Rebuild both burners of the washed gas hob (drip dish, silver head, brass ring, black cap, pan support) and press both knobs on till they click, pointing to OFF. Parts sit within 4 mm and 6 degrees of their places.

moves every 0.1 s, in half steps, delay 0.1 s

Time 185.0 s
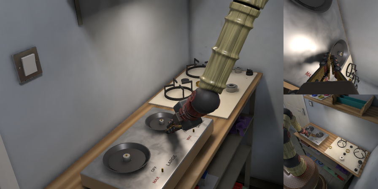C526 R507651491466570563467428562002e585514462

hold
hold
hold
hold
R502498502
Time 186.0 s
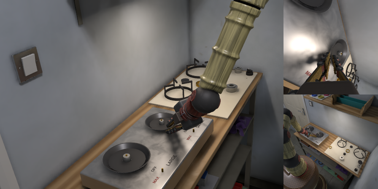C526 R508650490467570563467429562012e585513461

R525438513496504498500
R540448548492508496500
R557468573488512493540
R566484585486514493540
R568492587484514493540
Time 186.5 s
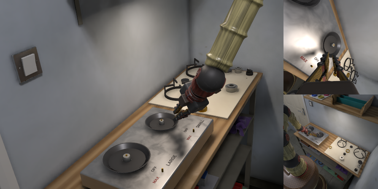C526 R517638497472574561469433567012e595500468

R570498587484514493540
R570500587484514493540
R570504587482514493540
R568504587482516495540
R566504587482516495500
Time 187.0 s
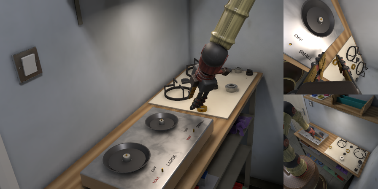C526 R535639520483585551474447580043e603492483

R568504585482516495500
R568504585482516495500
R568504587482516495500
R568504587480516495500
R568504587480516497500
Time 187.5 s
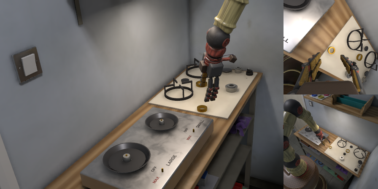C526 R552641544493593536484463592074e607487500

R568506587482516497500
R568506587484516497500
R568504587484516499500
R570504585484514499500
R570506585484512499500
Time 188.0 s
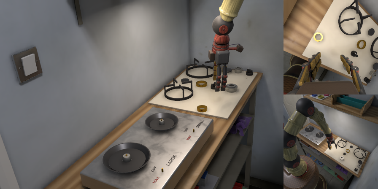C526 R570643567499598519498481598074e610484521

R568508585484512499500
R566512585486512499500
R564516579488512499500
R555522567490510500500
R542528550492508500500
